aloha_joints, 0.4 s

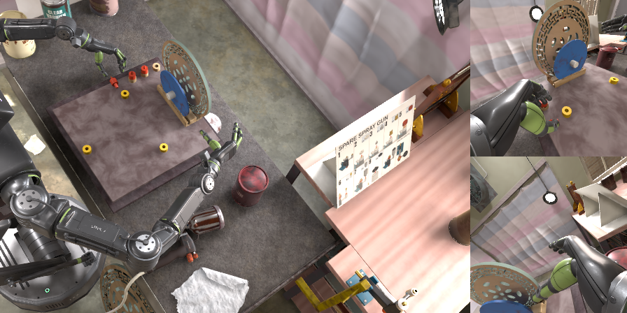R joints 87 59 -101 83 -131 -8 -62, 663 -250 1073, 39 89 -24, 92 -38 9, 96, tips 15 -12 123, 21 106 124, 4 106 125, -13 107 122, -28 104 102. L joints 46 61 -46 103 85 -45 24, 520 201 964, -2 -55 -84, -96 23 -13, 44, tips 14 -18 124, 21 -76 125, 4 -76 126, -12 -77 122, -27 -78 109. Torso joints 422. Base. Camera 39 -782 2452, 39 27 -88, 79 -59 17
[0.802, 1.058, -0.807, 1.804, 1.483, -0.790, 0.417, 0.45, 0.014, -0.018, 0.124, 0.021, -0.076, 0.125, 0.004, -0.076, 0.126, -0.012, -0.077, 0.122, -0.027, -0.078, 0.109, 1.524, 1.034, -1.767, 1.446, -2.295, -0.132, -1.083, 1.00, 0.015, -0.012, 0.123, 0.021, 0.106, 0.124, 0.004, 0.106, 0.125, -0.013, 0.107, 0.122, -0.028, 0.104, 0.102, 0.422, 0.000, 0.000, 0.000]

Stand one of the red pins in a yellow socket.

[0.646, 1.111, -0.726, 1.755, 1.712, -0.640, 0.309, 0.45, 0.015, -0.018, 0.124, 0.021, -0.076, 0.125, 0.004, -0.076, 0.126, -0.012, -0.076, 0.122, -0.027, -0.079, 0.109, 1.524, 1.033, -1.768, 1.445, -2.295, -0.132, -1.083, 1.00, 0.015, -0.012, 0.123, 0.021, 0.106, 0.124, 0.004, 0.106, 0.125, -0.013, 0.107, 0.122, -0.028, 0.104, 0.102, 0.422, 0.000, 0.000, 0.000]
